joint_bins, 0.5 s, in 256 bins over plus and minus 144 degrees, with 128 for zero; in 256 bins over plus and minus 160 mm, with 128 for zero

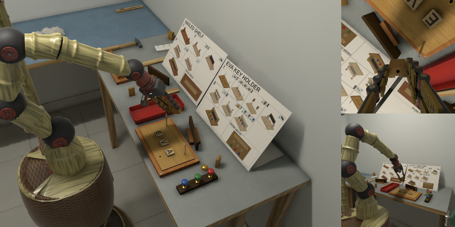R joints 5 -34 43 113 3 25 -53, 508 -35 154, 56 -3 -83, -59 69 -42, 35. Torso joints 102. Base. Camera 70 -986 1073, 30 67 -68, 91 -42 0

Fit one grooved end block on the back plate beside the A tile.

140 138 124 119 129 144 89 0 128 128 128 128
